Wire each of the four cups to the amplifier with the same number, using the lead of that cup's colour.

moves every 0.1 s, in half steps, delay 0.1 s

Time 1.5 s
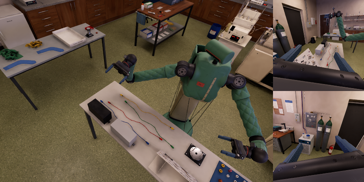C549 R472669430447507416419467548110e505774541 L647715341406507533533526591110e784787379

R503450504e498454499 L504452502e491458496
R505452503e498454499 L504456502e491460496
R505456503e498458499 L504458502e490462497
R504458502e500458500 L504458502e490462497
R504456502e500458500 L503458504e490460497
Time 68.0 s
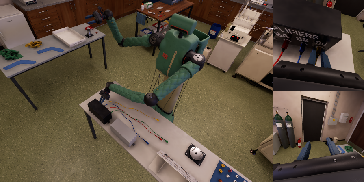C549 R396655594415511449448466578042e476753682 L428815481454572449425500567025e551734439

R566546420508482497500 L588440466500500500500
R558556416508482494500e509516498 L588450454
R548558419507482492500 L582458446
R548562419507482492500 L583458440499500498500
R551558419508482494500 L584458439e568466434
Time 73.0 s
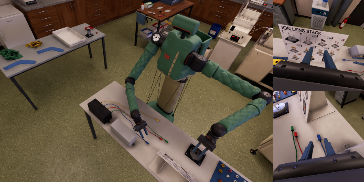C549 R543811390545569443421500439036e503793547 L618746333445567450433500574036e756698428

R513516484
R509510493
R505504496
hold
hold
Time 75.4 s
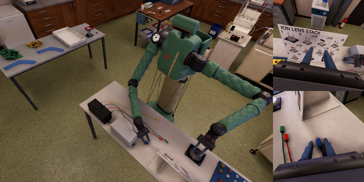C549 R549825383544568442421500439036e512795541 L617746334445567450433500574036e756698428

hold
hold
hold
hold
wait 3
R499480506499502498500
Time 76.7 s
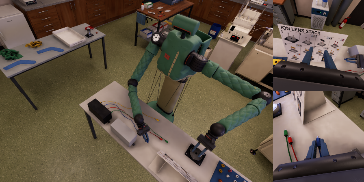C549 R547817384539568438415500447014e511796544 L617746334445567450433500574036e756698428

R463454544500536500500
R460462547500536500500
R457470549500538500500
R455472553500538500500 L500496503
R452478556500538500500
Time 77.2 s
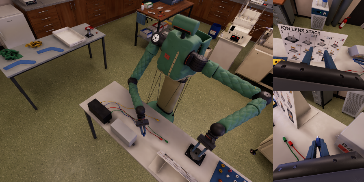C549 R538806395517568429403500477014e511802555 L617746334445567450433500574036e755698428

R454484554500536500500
R457488552500532500500e527524527
R460490547500530500500e491506525
R464492541498528501500e406456520
R466496537500524503500e343408514
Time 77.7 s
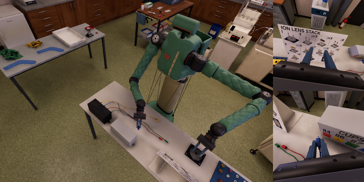C549 R526802409494568427400501509014e514808567 L618746334445567450433500574036e755698428

R466498537500522500500e332378503
R470500536502520499500e350366491
R468502538502520499500e366356481
R468502538502522499500e387356472
R470504536502522499500e411366468
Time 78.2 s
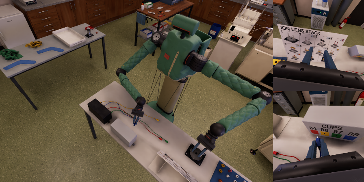C549 R517803418477567430405499530014e474778569 L617746334445567450433500574036e755698428

R463506540502526499500e426366464
R455512546502530499500e443378466
R449518545502532499500e462402468
R445524546502536499500e479430473
R447530536502530499500e490458480
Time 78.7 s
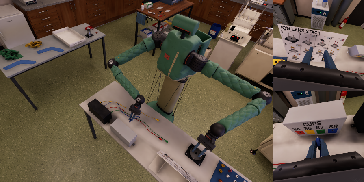C549 R506806428461568437415500553014e455746564 L617746334445567450433500574036e756698428

R453534524501520502500e494476487
R460532511501510502500e499486488
R468528498e503492485
R479518489e506500485
R487508490e507504487
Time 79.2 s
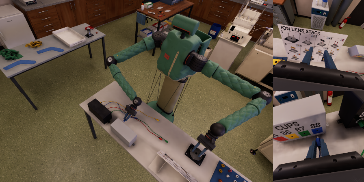C549 R494815433451568445425500566014e453739562 L617746334445567450433500574036e756698428

R493502495e506504488
R496498498
hold
hold
R500498503
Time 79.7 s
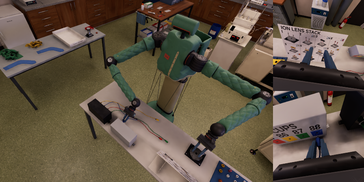C549 R492817430451568445425500566014e453739561 L617746334445567450433500574036e756698428

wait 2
R496496498500498500500
R491496492500496497500
R489498489500496497500
R491498492
R493496495
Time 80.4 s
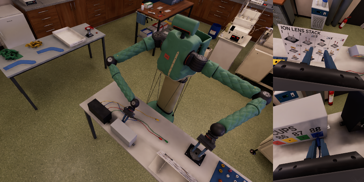C549 R490817429453569445424500565014e453738561 L617746334445567450433500574036e756698428

R493496495
R491496492
R489496489
R485496484e507496479
R480498480e507494477
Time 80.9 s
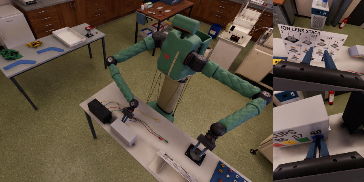C549 R489817427454570445424500565014e453738560 L618746334445567450433500574036e756698428

R480498480e508498481
Re507504487
hold
hold
hold
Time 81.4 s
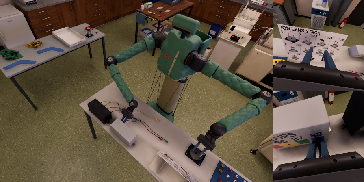C549 R488817426454570446424500565014e453737559 L617746334445567450433500574036e755698428

R492496493
R497496500
R500496503
R501496504
R504496505
hold
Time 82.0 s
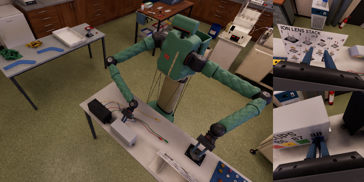C549 R488817426453569445424500565014e453737560 L617746334445567450433500574036e755698428

hold
hold
R504496505500500500522
hold
hold
R501496504
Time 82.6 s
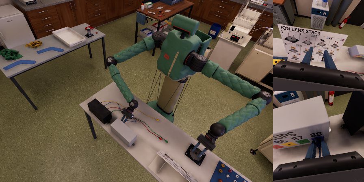C549 R488817426453569445424500565029e453737560 L617746334445567450433500574036e756698428

R501496504
R513484510500498500500
R528472516500494500500
R545464515500486500500e496484495
R557464508500476500500e495476491
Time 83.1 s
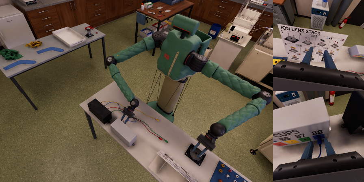C549 R491814428454569444423500563036e452737561 L617746334445567450433500574036e756698428

R572466497500468500500e498474484
R584470490500462500500e501476476
R588476482500460500500e507478467
R588478476500460500500e509476460
R590482475499460498500e514478453
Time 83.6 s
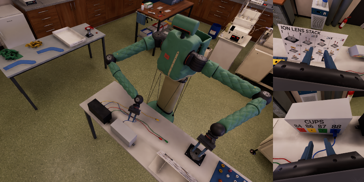C549 R510806426472569433408500538036e451730558 L617746334445567450433500574036e756698428

R589484474499462498500e516480452
R589486471500462500500e519478447
R588490469500460500500e523474441
R589492468500460500500e526470436
R586496468500460500500e529468434
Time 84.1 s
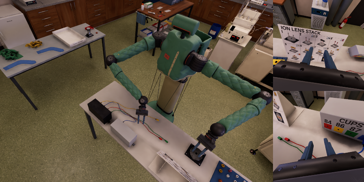C549 R534803417498569428400500503036e455723546 L617746334445567450433500574036e756698428

R584498467500462500500e534466430
R582500468500462497500e539460426
R584500467500460497500e547448417
R584502464500460500500e556440410
R582506466500462500500e569432403
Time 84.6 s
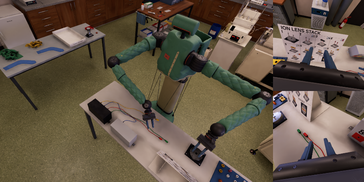C549 R557804408524569432406501467036e464713528 L617746334445567450433500574036e756698428

R581510467500462500500e582424397
R578514467500462500500e600408391
R578518467500462500500
R566520471500466500500
R548518477500474500500
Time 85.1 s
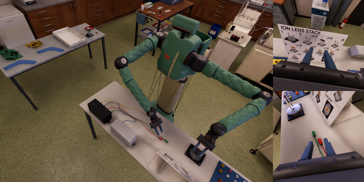C549 R579808397547569445423500436036e485694503 L617746334445567450433500574036e756698428

R536518482500486500500
R527520486
R519518492
R512512496500500500500
R506506498
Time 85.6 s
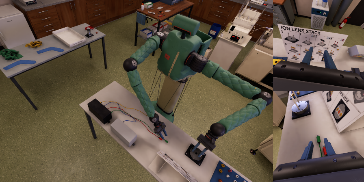C549 R589814392553569451432501427036e501689492 L617746334445567450433500574036e755698428

R504502502
hold
hold
hold
hold
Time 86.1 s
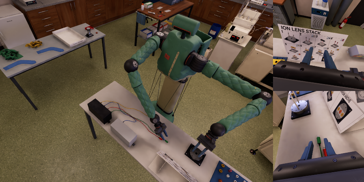C549 R590815391553569451432500427036e502689491 L618746334445567450433500574036e756698428

hold
hold
R501500504
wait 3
R510508500
R518520494
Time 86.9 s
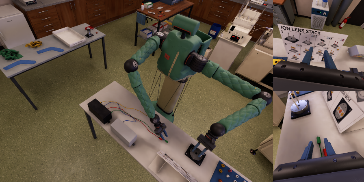C549 R590815391553569451432500427036e502690491 L617746334445567450433500574036e756698428

R521528491
R518528491498500501500
R513526494
R507522499
R502514503500500500500
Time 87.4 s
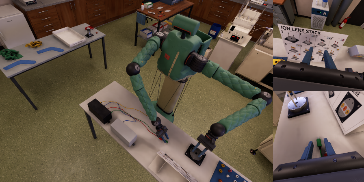C549 R594823388553569451432500427036e507697488 L618746334445567450433500574036e756698428

R501508504
hold
R501500504
R501498504500500500464
hold
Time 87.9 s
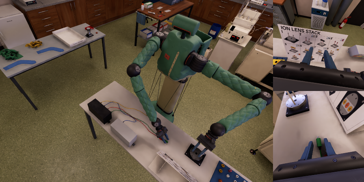C549 R594825387553569451432500427036e508699488 L617746334445567450433500574036e756698428

hold
hold
hold
hold
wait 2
R498480507
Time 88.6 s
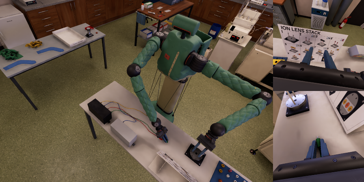C549 R594825387553569451432500427014e508699488 L617746334445567450433500574036e756698428

R493462508500504500500
R483452511500514500500
R475450517500522500500e442524536
R457450523500530500500e422552553
R449454530499534498500e418570567
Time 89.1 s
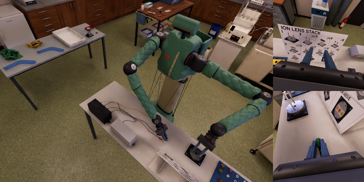C549 R591816389548569446425500433014e498699494 L618746334445567450433500574036e755698428

R441460531499538498500e428570567
R436464532500538500500
R435470534500538500500
R432474536498538501500e457556559
R427480537498538501500e464546554
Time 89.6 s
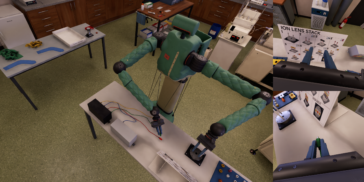C549 R575806397527569433407500462014e476717514 L617746334445567450433500574036e756698428

R427484537500538500500e470534546
R426488538500538500500e475534543
R426490538500538500500e478530540
R424494539500538500500e481528538
R424496539498538501500e484526535
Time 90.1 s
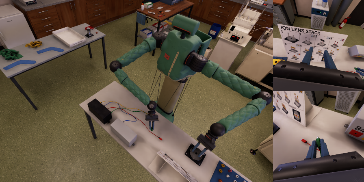C549 R555803406503569428400500496014e466726529 L617746334445567450433500574036e756698428

R427498537498538501500e488524530
R423504538500540500500e489528531
R424506537500538500500e491524527
R423508538500538500500e493524526
R426512535500538500500e496526524
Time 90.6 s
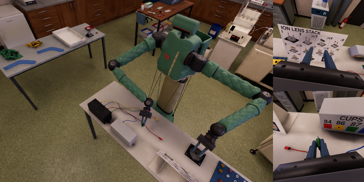C549 R534804416477569431405500532014e461733541 L617746334445567450433500574036e756698428

R425516534501538502500e499526518
R427520530501538502500e503526513
R426526525498536501500e504528512
R434528516498524501500
R442532507500512500500
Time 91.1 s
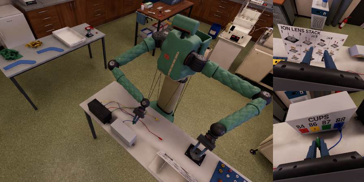C549 R514809423455569443422500562014e459739548 L617746334445567450433500574036e756698428

R455528497
R467522490
R480512490
R487506490
R493500495
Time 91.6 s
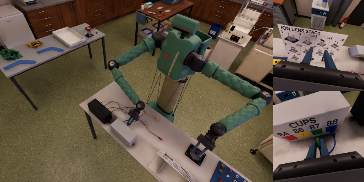C549 R503816422452569446425500566014e459742551 L617746334445567450433500574036e756698428

R497498500
hold
hold
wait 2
R500496500
hold
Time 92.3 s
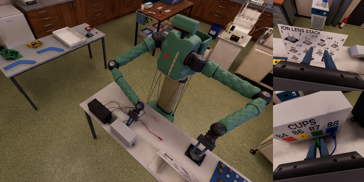C549 R502817421452569446425500566014e459742551 L617746334445567450433500574036e756698428

hold
hold
R495496497e508496484
R490496490e508494481
R490496490
R493498495
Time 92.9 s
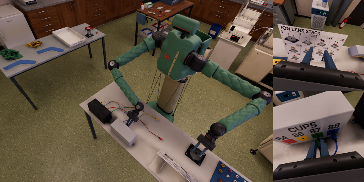C549 R500817419452569446425500566014e459741550 L617746334445567450433500574036e756698428

R493496495
R492496493
R490496490
R484496487
R482496481
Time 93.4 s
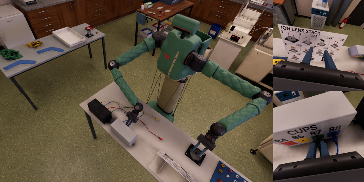C549 R499817417453570447425500566014e459741549 L618745334445567450433500574036e756698428

R480496478
R478496479
hold
hold
R492496493
R497496500
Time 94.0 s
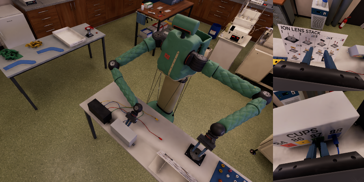C549 R498817416453571447425500566014e460740548 L617746334445567450433500574036e755698428

R501496502
R504496505
Re506498488
hold
hold
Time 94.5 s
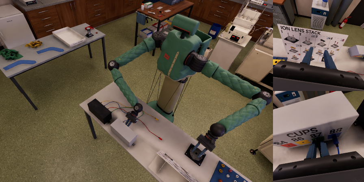C549 R498817416452569446425500566014e459740549 L617746334445567450433500574036e756698428

hold
R504496505500500500522
hold
hold
hold
R500496503
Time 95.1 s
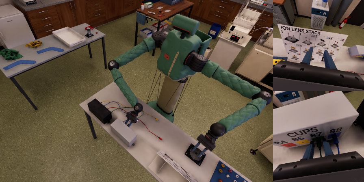C549 R498817416452569446425500566037e459740548 L617746334445567450433500574036e756698428

hold
R501496504
R510486513500498500500
R519476521500492500500
R527470525500484500500
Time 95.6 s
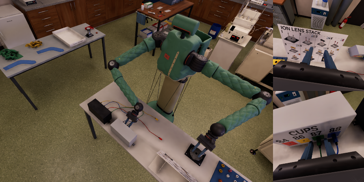C549 R500815418453569445424500565036e459740549 L617746334445567450433500574036e756698428

R534472527500476500500
R538474529500468500500e482474516
R543472529501464502500e481466515
R546472530501464502500e481466515
R552478530502464499500e484470512
